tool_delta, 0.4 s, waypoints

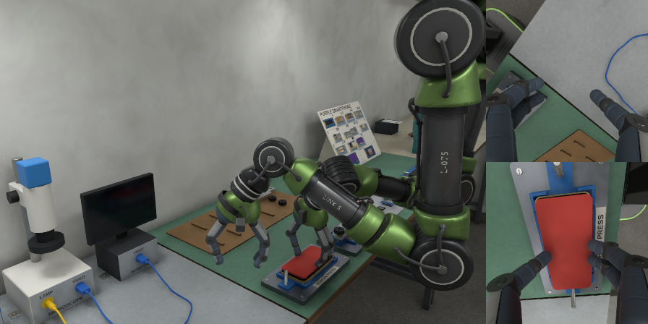R 159 515 859, -1 100 -1, 75 0 -66, 48, tips 0 -30 145, 12 36 146, -12 36 147. L -13 437 718, -1 100 0, -100 -1 2, 62, tips 0 41 145, 12 -39 147, -12 -39 147. Base. Camera 569, 0 30 95, 100 1 0

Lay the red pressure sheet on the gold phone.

R501500506500500500485t500511497i500492499m500492499 L500499501500500500501t500500500i500500500m500500500 B500501500
